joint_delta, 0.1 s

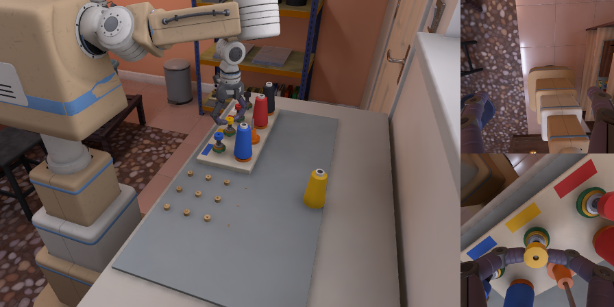R joints -40 104 27 127 -71 0 173, 252 -448 936, 0 0 -100, 79 -62 -1, 20, tips 0 -20 129, 0 16 130. L joints 120 3 -121 74 -70 35 -111, 454 133 1057, 0 0 -100, 0 -100 0, 126, tips 0 75 146, 0 -74 147. Torso joints 548. Base. Camera -581 -748 1480, 75 27 -60, 34 -94 0

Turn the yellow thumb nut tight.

R501501499501501501484485t500505498i500491496 B500500500
